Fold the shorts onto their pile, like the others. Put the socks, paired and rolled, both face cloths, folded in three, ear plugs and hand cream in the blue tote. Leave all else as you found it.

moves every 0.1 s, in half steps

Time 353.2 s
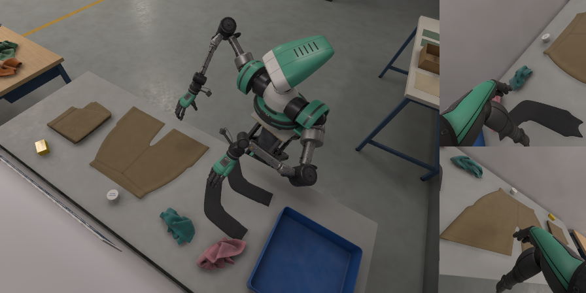C555 R465751482500600500425500434096t515488623i521606624m504606625r487607622l472604602e518666567 L511733373501600501575499566096t515512623i521394624m504394625r487393622l472396602e604721367

hold
R500506500e496520508 L500506500e494518502
R500522500e493552516 L499524498e484554509
R500540500502500499500e490572516 L497544500502500499500e475584511
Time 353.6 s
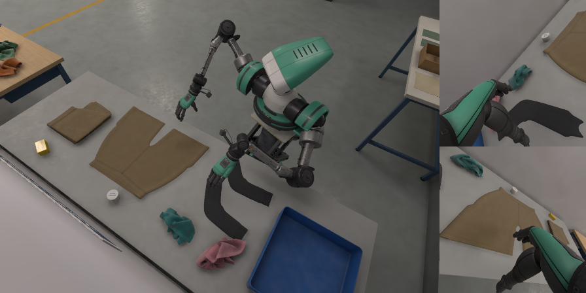C555 R466754482500600500425500434096t515488623i521606624m504606625r487607622l472604602e518671569 L511736373501600501575499566096t515512623i521394624m504394625r487393622l472396602e602726367

R499550498e493572511 L497550500e473592512
R499548498e498562507 L499546498e475588511
R502534499e507552505 L502534499e472578510
R503516500498500501500e512538505 L504516502e471560512
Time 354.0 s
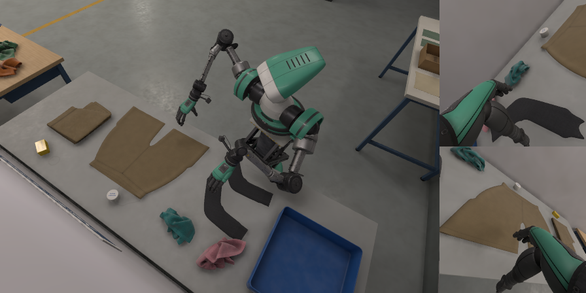C555 R465764482500600501425501434096t515488623i521606624m504606625r487607622l472604602e517684570 L510746372501600502575498566096t515512623i521394624m504394625r487393622l472396602e597745370

R503502503e510520505 L505500503497500500500e478534511
hold
R501498502
hold
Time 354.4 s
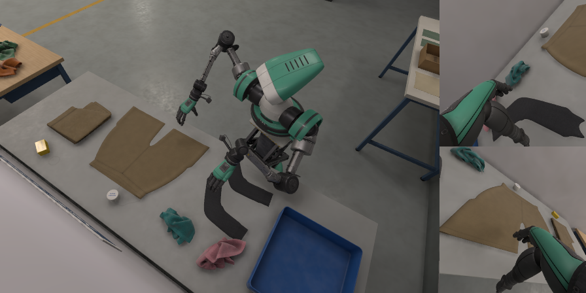C555 R466763482500600500425500434096t515488623i521606624m504606625r487607622l472604602e519687571 L511745373501600500575499566096t515512623i521394624m504394625r487393622l472396602e594749371

hold
B500499500
B502495500
L498500501 B504489500
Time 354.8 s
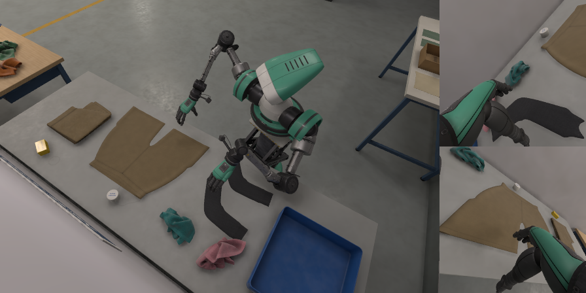C555 R465763482500600500425500434096t515488623i521606624m504606625r487607622l472604602e518687572 L510745373501600500575499566096t515512623i521394624m504394625r487393622l472396602e593749372

B505482500
B507476500
L498498504500500500500 B509470500
B511465500
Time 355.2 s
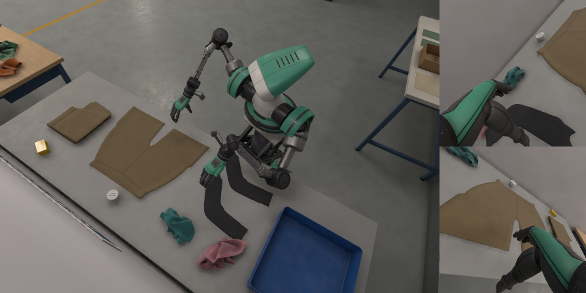C555 R454763489500600500425500434096t515488623i521606624m504606625r487607622l472604602e509687577 L500745379501600501575499566096t515512623i521394624m504394625r487393622l472396602e584749377

B512460500
B514454500
B515449500
B516445499
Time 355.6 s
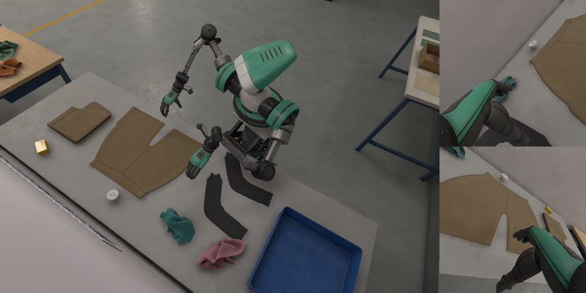C555 R436763500500600500425500434096t515488623i521606624m504606625r487607622l472604602e492687588 L481745391501600501575499566096t515512623i521394624m504394625r487393622l472396602e567749388

L497500503 B517442499
L498500501 B519438500
B520435500
B520433500
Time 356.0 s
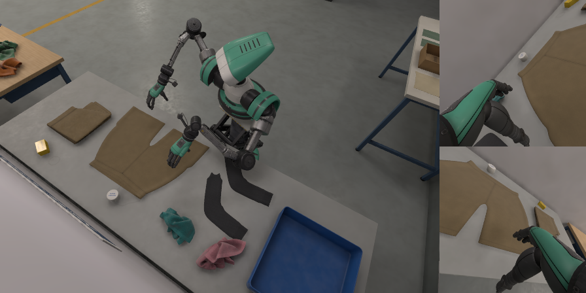C555 R412763515500600500425500434096t515488623i521606624m504606625r487607622l472604602e468687602 L457745406501600501575499566096t515512623i521394624m504394625r487393622l472396602e544749402

B521431500
B521430500
B521429499
B521429499
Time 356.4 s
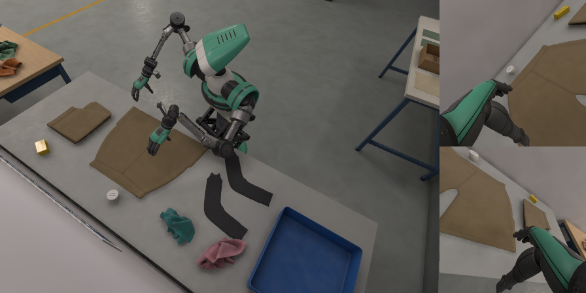C555 R385763532500600500425500434096t515488623i521606624m504606625r487607622l472604602e442687619 L430745423501600501575499566096t515512623i521394624m504394625r487393622l472396602e517749419

B521430500
B521432500
B520433500
B519435500
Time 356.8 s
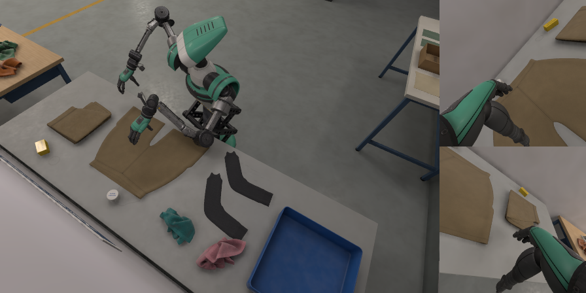C555 R359764548500600500425500434096t515488623i521606624m504606625r487607622l472604602e415687635 L404745439501600501575499566096t515512623i521394624m504394625r487393622l472396602e490749435

B519438500
B518442499
B516445500
B515450500
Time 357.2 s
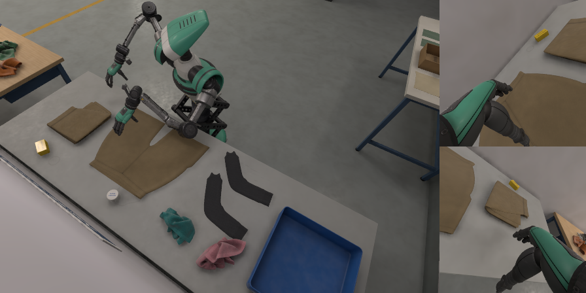C555 R337764562500600500425500434096t515488623i521606624m504606625r487607622l472604602e393687650 L381745453501600501575499566096t515512623i521394624m504394625r487393622l472396602e467749449

B514454500
B512459499
B511465500
B509471500
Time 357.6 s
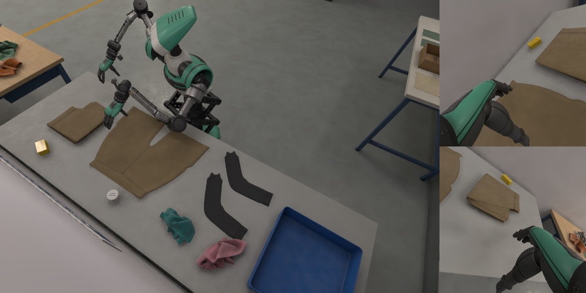C555 R322764572500600500425500434096t515488623i521606624m504606625r487607622l472604602e377687659 L366745462501600500575499566096t515512623i521394624m504394625r487393622l472396602e451749459

B507476500
B505483500
B503489500
hold
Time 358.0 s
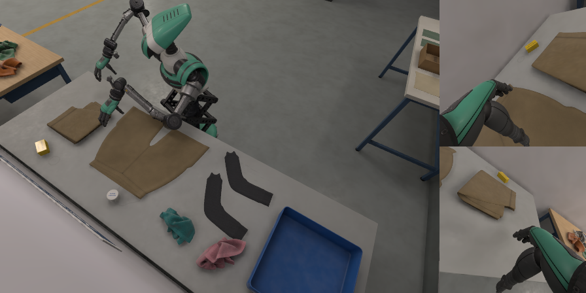C555 R316764575500600500425500434096t515488623i521606624m504606625r487607622l472604602e370687664 L360745466501600500575499566096t515512623i521394624m504394625r487393622l472396602e444749464

hold
hold
hold
hold
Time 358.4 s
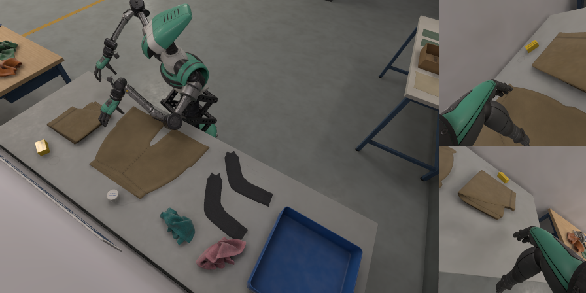C555 R316763575500600500425500434096t515488623i521606624m504606625r487607622l472604602e370687664 L361745466501600501575499566096t515512623i521394624m504394625r487393622l472396602e444749464

R503498497500496500500r500499500l500499500 L496500498500504500500r500501500l500501500
R508496491500490500500t500505501i500498501m500499500r500498500l500499501 L498498494497506500500t500495501i500502501m500501500r500502500l500501501
R512494487500486500500t500502501m500498500 L498498491497508500500t500498501m500502500r500502500
R514494486500486500500t500507502i500495501m500496500r500498500l500499501 L495500491497510500500t500493502i500505501m500504500r500502500l500501501
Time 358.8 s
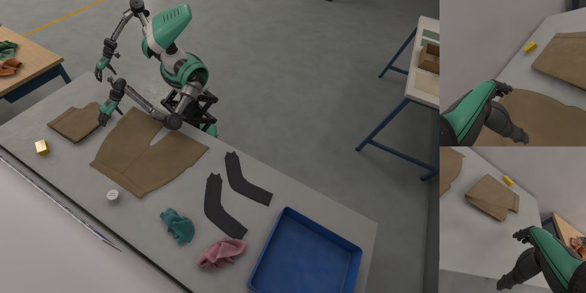C555 R318763573500600500430500429096t515491624i521604625m504605625r488605622l472603603e369688664 L360745464501600499579500562096t515509624i521396625m504395625r488395622l472397603e445749464

R514494483500484500500t500499500i500499500m500497500 L494500490497510500500t500501500i500501500m500502500
R514494483500482500500t500501500i500499500m500498500r500498500 L493498488496510501500t500499500i500501500m500502500r500502500
R517494480500480500500t500499500m500499500l500499501 L493498488496512501500t500501500l500501501
R519492479500480500500t500501500i500498500m500498500r500498500l500498501 L494500487497514500500t500499500i500502500m500503500r500502500l500502501
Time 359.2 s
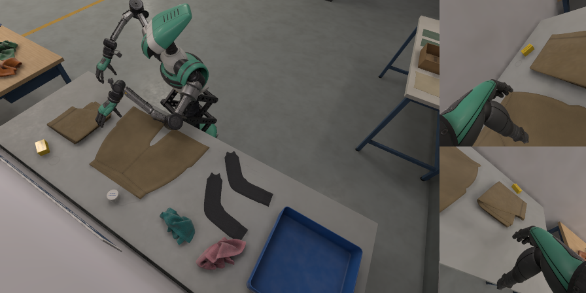C555 R321762569500600500440500420095t515492624i521602625m504602625r488602622l472602604e367690664 L358745462501600496584501555095t515508624i521398625m504398625r488397622l472398604e446748463

R519490479500478500500 L493500485496516501500m500502500r500502500
R520490478499476498500t500502500i500498500m500497500r500498500 L491498484494516500500t500498500i500502500m500502500r500503500
R522490476499476498500t500504501i500498501m500499500r500498500l500499501 L491498484494516500500t500496501i500503501r500502500l500501501
R522490476500474500500t500502500i500498500m500498500r500498500l500501499 L490500485494516500500t500498500i500502500m500502500r500502500l500499500
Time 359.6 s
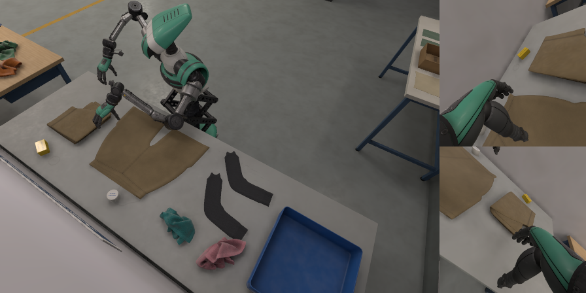C555 R326760564500600500455500411089t515495625i521599626m504600625r488600622l472600605e364694664 L357745458500600493590503544089t515505625i521402626m504400625r488400622l472400604e446747462

R523492475500474500500t500503500i500497500m500499500r500498500l500498501 L491500484494516500500t500496500i500503500l500502501
R524490472500472500500t500507501i500496500m500498500r500498500l500498501 L490500482494518500500t500500499i500501499m500502500r500502500
R524490472500472500500t500501500i500499500m500499500r500498500 L490500482496518501500t500498500i500501500m500502500l500502501
R524490472500472500500t500506500i500497500m500497500r500498500l500499500 L490500482496520501500t500492501i500505501m500504500r500502500l500502501
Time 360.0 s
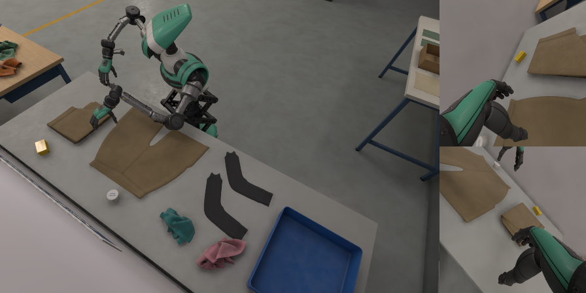C555 R331758558500600500474500403082t515500625i521595626m504598625r488598622l472597606e359700663 L354745454499599489595504531084t515502624i521404625m504403625r488402621l472402605e447746461

R526490472500470500500t500498499i500501500r500498500 L490498482494520500500t500498500i500501500m500501500
R528488471500470500500t500502500i500498500r500498500 L489498481493520501500i500501500m500502500r500502500l501500500
R527488470500470500500t500498500i500500499m500498500 L489500481493520501500r500502500l500501501
R525490471500470500500i500498500m500497500r500498500l499502499 L489500481494520500500t499500500i500501500m500503500r500503500
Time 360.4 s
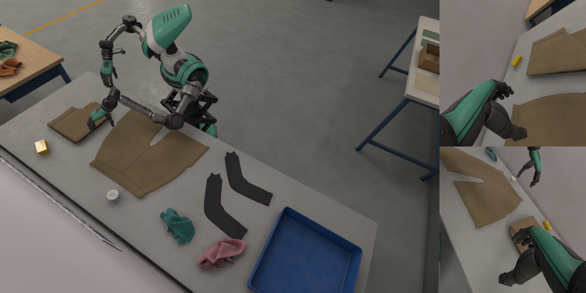C555 R337755551500600500497500400079t515500625i521594625m504595625r488596622l473593608e350713659 L352745450497599484599505516080t515501624i521406625m504405625r488405621l472403606e447745461

R525490471500470500500t500503500m500499500 L489500481494520500500t500496500i500502500m500501500l500502501
R525488471500470500500t500500499i500498500m500498500r500498500l499501500 L489500481494520500500t500498500m500502500r500502500l500499500
R525488471500468500500t500501500i500497500r500498500 L489500481493520501500t500497500i500502500l500502501
R527488470500468500500t500508500i500493500m500496500r500497500 L489498481493520501500t500492500i500505500m500504500r500502500l500503501
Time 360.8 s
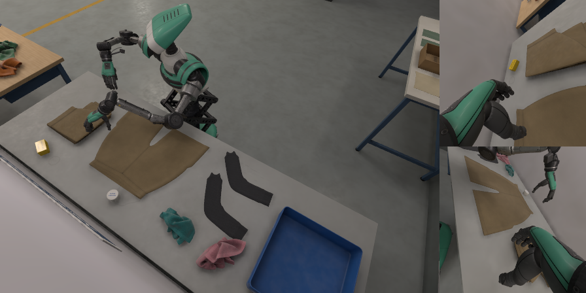C555 R342753545500600500520500402075t515501625i521591625m504593625r488593621l472593608e342733647 L349745446495598480600505500074t515497625i521408625m504407625r488407621l472405607e446744461

R527488470500470500500t500502500i500499500m500499500 L490498479494520500500t500499500i500501500m500501500
R525488471500470500500t500506500i500497500m500498500r500498500l500499500 L492500481494520500500t500495500i500503500m500502500r500503500l500502501
R524490472500470500500t500498500i500502500 L490500482494518500500t500503500i500499500l500502501
R525490474500470500500t500499500i501500500m500497500r500498500l500498501 L490498482494518500500t500501500i500501500m500503500r500502500
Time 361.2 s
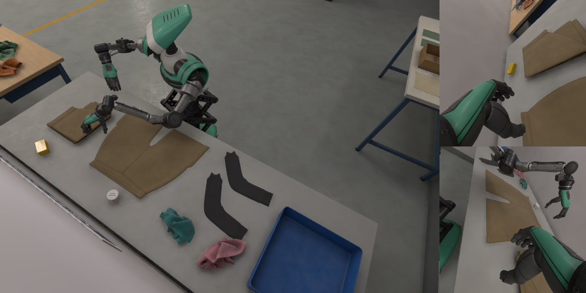C555 R347751538500600500541500409069t515506625i521589625m504590625r488591621l472592608e337741634 L347745441493597477599504486069t515494625i521411625m504410625r488410621l472408608e445741461

R525490474500472500500i500501500m500498500 L490498482494518500500m500502500
R524490472500474500500t500501500i500498500m500498500r500497500l500498501 L490500482494518500500t500499500i500502500m500502500r500502500l500502501
R522490474498474501500t500504500i500497500 L490500482494518502500t500496500
R521490475498474501500t500500499i500498500m500498500l500498500 L491500484496518501500t500499500m500502500r500502500
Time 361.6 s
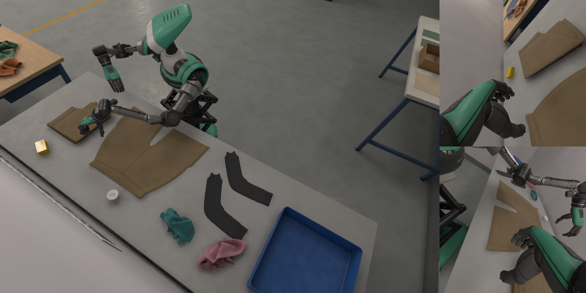C555 R352749533500600500559500419065t515507625i521587625m504588625r488588621l472590609e334744622 L344745437489596475596504472066t515493625i521412625m504412625r488412621l472410609e443739461

R522490476500476500500t500502500i500498500r500499500 L493500485494516500500t500497500i500502500l500501500
R522490476500476500500t500508500i500495500m500496500r500498500l500498500 L493498485494516500500t500491500i500506500m500504500r500503500l500502500
R519490479500478500500t500502500i500499500m500499500 L493498485496514501500t500499500i500501500m500501500
R517492480500480500500t500506500i500497500m500498500r500497500l500498500 L491498486496514501500t500493500i500504500m500503500r500503500l500502500
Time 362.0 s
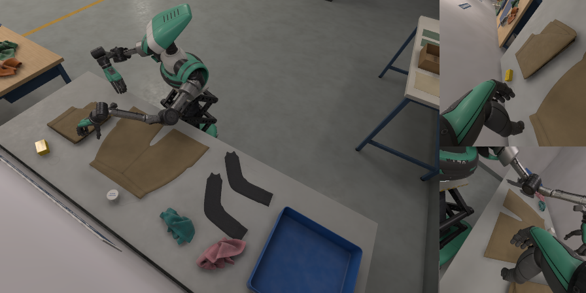C555 R357747528500600500572500430058t515511625i521584625m504585625r488586621l472588609e333745611 L342745434486595473592503461058t515488625i521416626m504415625r488415621l472412609e440736461

R516494481500480500500t500498500i500501500 L493498488494514500500t500503500i501500500m500501500
R516492481500482500500t500499500i500499500m500497500r500498500l500498500 L494500490496512498500t500501500i500502500m500502500r500502500l500502500
R516492484500484500500t500499500m500498500 L495500491497510500500
R514494486500486500500t500501500i500498500m500498500r500498500l500498500 L497498490497510500500t500499500i500502500m500502500r500502500l500502500
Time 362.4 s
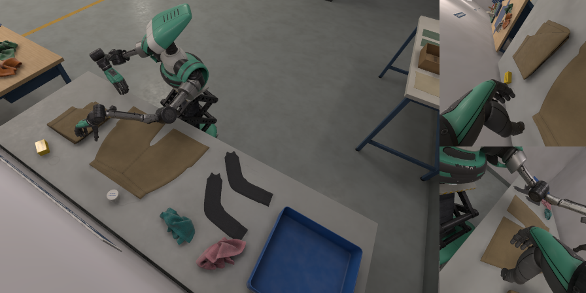C555 R360746524500600500580500440057t515511625i521583625m504583625r488584621l472585609e333744603 L341745431484594471588501453057t515489625i521418626m504417625r488417621l472415609e438734462

R511496488500486500500t500504500i500498500 L497498490497508500500t500497500m500501500
R509496489500488500500t500501500i500498500m500498500r500498500l500498500 L496500493497506500500t500499500i500502500m500502500r499502500l500502500
R508496491500492500500t500504500i500498500r500498500 L496500495498506501500t500497500i500502500
R505496493500494500500t500510499i500494500m500497500 L497498497498506501500t500491499i500506500m500503500r500501500
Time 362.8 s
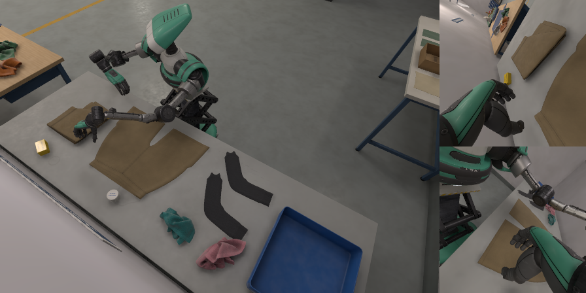C555 R362745521500600500585500447051t515514625i521580625m504581625r488581621l472583609e333744599 L340745430482594471586500448052t515486625i521420626m504419625r487419621l472417609e436732463

R505498496t499500500i500499500m500499500 Lt500498500i500501500m500501500
Rt500497500i500501500 Lt500503500i500499500
L500500500t500505500i500497500
hold
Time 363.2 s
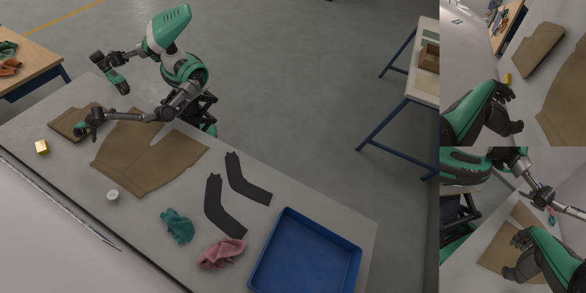C555 R362745521500600500585500448051t515514624i521580625m504580625r488581622l472583609e333744598 L340745430482594471585500448051t515486624i521420626m504419625r488419621l472417609e436731463

hold
Re490472519
R501498502e480446535
Re480436538
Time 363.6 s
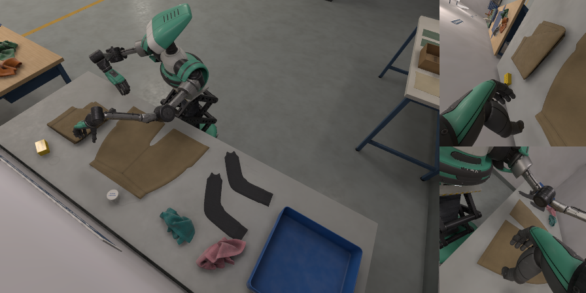C555 R362745521499600500585501448051t515514624i521580625m504580625r488581622l472583609e331738601 L340745430482594471585500448052t515487624i521420626m504419625r488419621l472417609e436731463

Re486438536
R502498499499500498500e490436532
Re493438529
Re497440524
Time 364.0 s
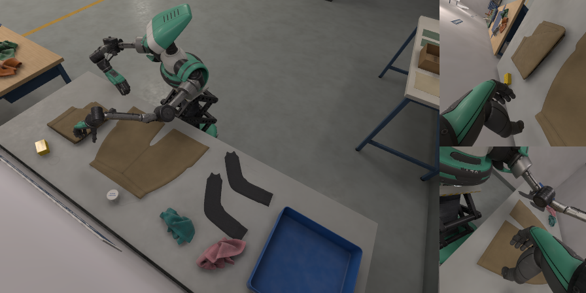C555 R362745521500600500585500448051t515514624i521580625m504580625r488581622l472583609e328724608 L340745430482594471585500448052t515487624i521420626m504419625r488419621l472417609e436731463

Re500442521
Re503442519
Re506442516
Re507446512
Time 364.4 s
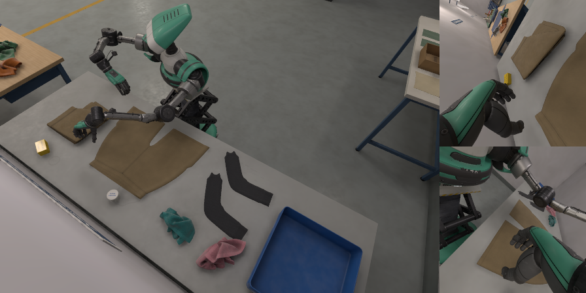C555 R362745521500600500585500448051t515514624i521580625m504580625r488581622l472583609e329712612 L340745429482594471585500448052t515487624i521420626m504419625r488419621l472417609e436731463

R503498500e509446511
Re508458506
hold
hold
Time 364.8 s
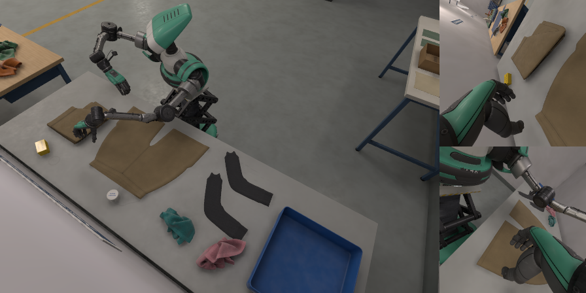C555 R362745521500600500585500448051t515514624i521580625m504580625r488581622l472583609e331703613 L340745430482594471585500448052t515487624i521420626m504419625r488419621l472417609e436731463

hold
Le506494495
Le514482488
Le520472483
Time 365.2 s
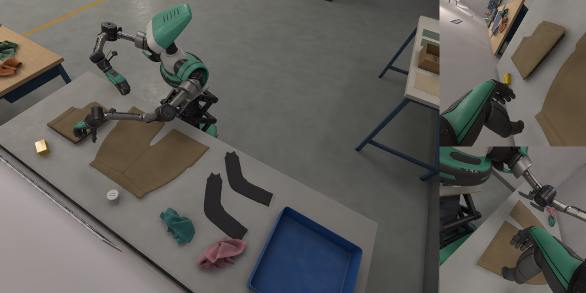C555 R362745521500600500585500448051t515514624i521580625m504580625r488581622l472583609e330704613 L340745430482594471585500448052t515487624i521420626m504419625r488419621l472417609e437729462

Le520468483
L501500502e521470485
Le518468487
Le515466490
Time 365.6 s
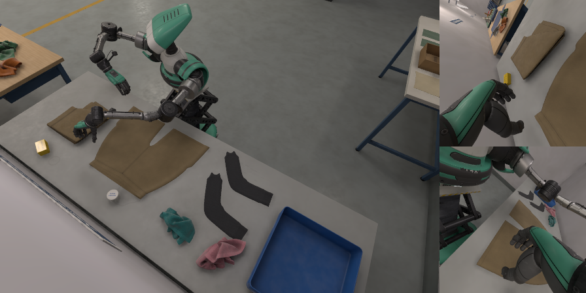C555 R362745521500600500585500448051t515514624i521580625m504580625r488581622l472583609e330704613 L340745430482594470585500448052t515487624i521420626m504419625r488419621l472417609e442723459

Le515466493
Le513464494
Le509464495
L498500501e507464499
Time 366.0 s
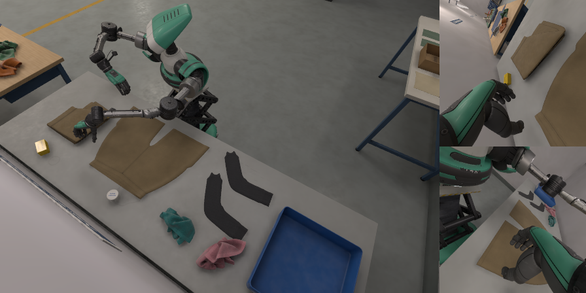C555 R362745521500600500585500448051t515514624i521580625m504580625r488581622l472583609e330704613 L340745429482594470585500448052t515487624i521420626m504419625r488419621l472417609e444715457

Le506464500
L501498502e503466500
Le503480500
hold
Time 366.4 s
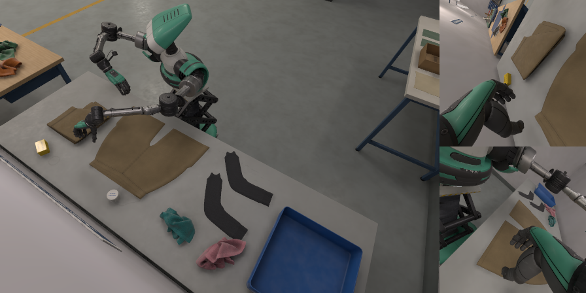C555 R362745521500600500585500448051t515514624i521580625m504580625r488581622l472583609e330704613 L340745429482594470586500448052t515487624i521420626m504419625r488419621l472417609e445708458

R500500500
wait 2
R500502500502500499500 L500500500
R500512500e491544492 L500514500502502499500e493534495
R499528498e481592487 L499532498e491572489
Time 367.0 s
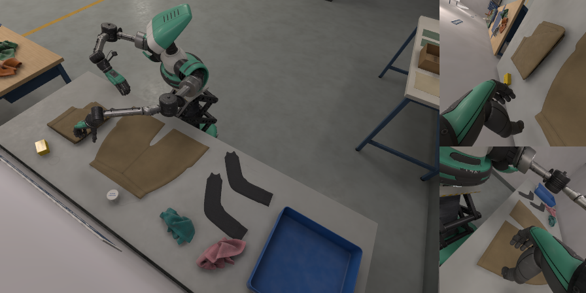C555 R363746521500600500585500448051t515514624i521580625m504580625r488581622l472583609e330707612 L340746430482594471585500448052t515487624i521420626m504419625r488419621l472417609e445711457

R496546498e480618483 L497554497e491596484
R496556498502500499500e483618483 L496558495502498499500e493598485
R497550500e486600483 L499550498e493588485
R501542502e487590482 L502540499e493580485
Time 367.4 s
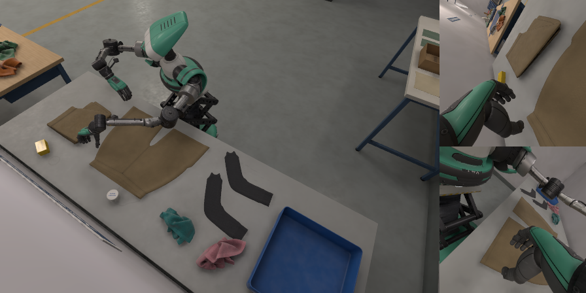C555 R362757521501600501585499448051t515514624i521580625m504580625r488581622l472583609e326731609 L339758429483595472585500448052t515487624i521420626m504419625r488419621l472417609e443731454

R501536502e487584482 L503534500e494574487
R500540500e489582481 L501538502e493572488
R500536500e489576481 L500534500e493568488
R501536502e489580478 L500534500e490572488
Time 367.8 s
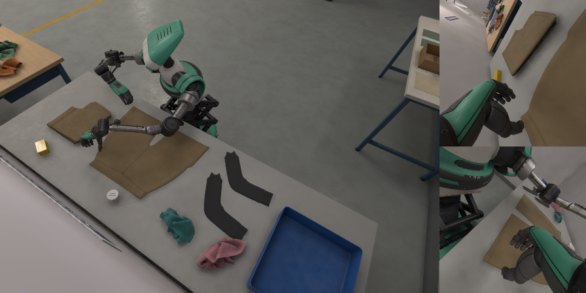C555 R362766521501600501585499448051t515514624i521580625m504580625r488581622l472583609e323749605 L339767429483594472585500448052t515487624i521420626m504419625r488419621l472417609e442747451

R503532503500500503500e490586472 L501530502497500500500e487576488
R501522502e490582467 L503518503e484572490
R503506503498500501500e497556471 L504498502498500501500e485544497
R503496503e501524486 L503490503e491516502
